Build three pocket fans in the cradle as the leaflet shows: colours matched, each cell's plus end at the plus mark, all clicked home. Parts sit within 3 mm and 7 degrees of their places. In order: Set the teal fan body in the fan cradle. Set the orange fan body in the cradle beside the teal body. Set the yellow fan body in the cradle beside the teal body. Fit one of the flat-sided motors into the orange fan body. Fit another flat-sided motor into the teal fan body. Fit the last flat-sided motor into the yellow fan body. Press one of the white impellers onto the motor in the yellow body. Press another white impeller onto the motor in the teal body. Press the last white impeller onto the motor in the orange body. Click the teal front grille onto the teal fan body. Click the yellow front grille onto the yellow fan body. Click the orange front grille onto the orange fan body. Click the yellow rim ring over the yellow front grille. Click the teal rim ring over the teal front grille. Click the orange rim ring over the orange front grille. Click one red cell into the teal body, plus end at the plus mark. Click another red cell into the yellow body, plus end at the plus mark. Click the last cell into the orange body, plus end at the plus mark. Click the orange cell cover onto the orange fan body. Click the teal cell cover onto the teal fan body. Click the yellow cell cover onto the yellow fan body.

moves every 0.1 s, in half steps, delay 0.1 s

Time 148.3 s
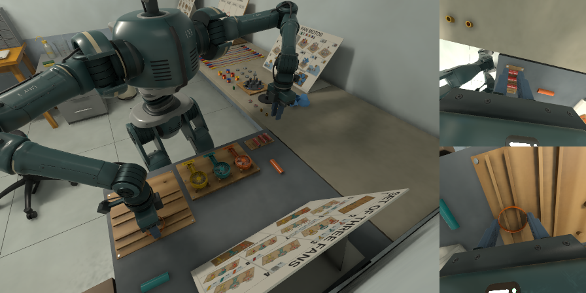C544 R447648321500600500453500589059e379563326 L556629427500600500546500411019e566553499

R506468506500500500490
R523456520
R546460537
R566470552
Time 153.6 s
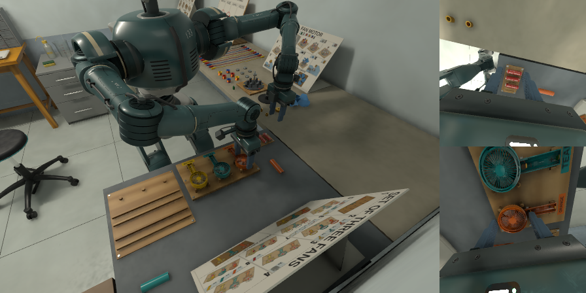C544 R518641377500600500454500589067e457566339 L556629427500600500546500411052e566553499

hold
hold
R500488500
R499466498
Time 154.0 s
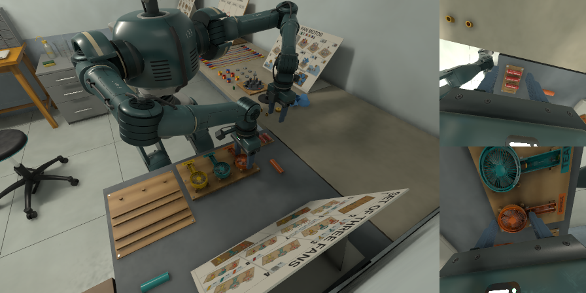C544 R518640377500600500454500589067e457566339 L556629427500600500546500411058e566553499

R487456485500496500500
R465458465500488500500
R444470447500482500500e441472461
R434482435500480500500
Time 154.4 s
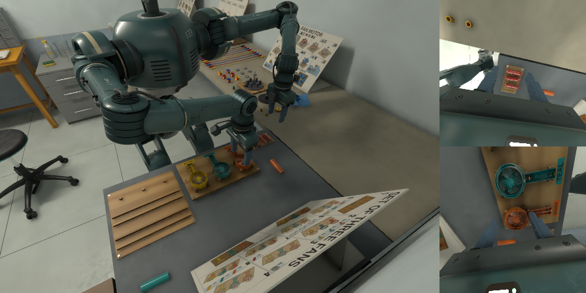C544 R511631371501600500447500585067e448560332 L556629427500600500546500411058e566553499

R429490431501480502500
R428494429501480502500
R428496429500480500500 L494510494
R428496429498480501500 L484528482
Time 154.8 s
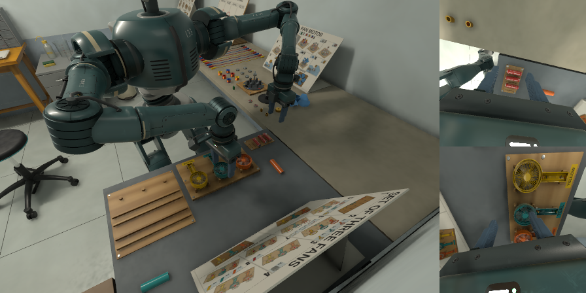C544 R495629355501600500435500576067e429558324 L555630427500600500546500411058e566553498

R428496429498480501500 L474544473
R428496429501480502500 L472552467
R428496429501480502500 L476548472
R428496429498480501500e414492501 L484536482
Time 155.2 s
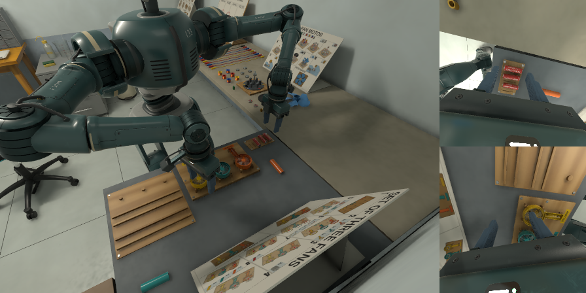C544 R481628342500600501425500566067e413557321 L550639421500600501546501411058e569554489

R429494431498480501500 L491522492
R429494431498480501500 L497510497
R428496429500480500500 L500504500
R427496427501480502500
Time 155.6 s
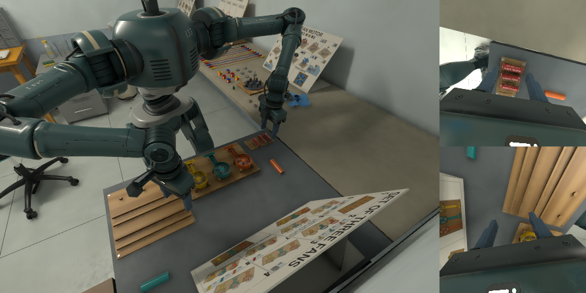C544 R465627326501600500416501554067e394557322 L548643419500600500546500411058e569556484

R428496429499480503500
R429496431498480501500
R434498434498480501500
R443502441498480501500
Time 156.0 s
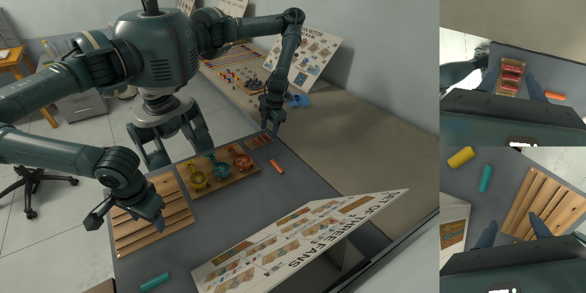C544 R448626309500600500408500539067e376559328 L548643419500600500546500411058e569556484

R456506456498480501500
R472510472501480502500
R485508486501484502500
R494504496
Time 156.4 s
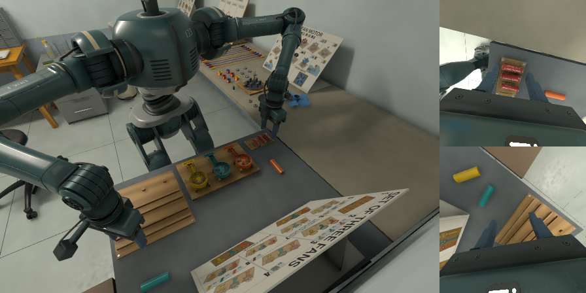C544 R441628302500600501404500526067e373560329 L548643419500600500546500411058e569556484

hold
hold
L500510500
L500518500
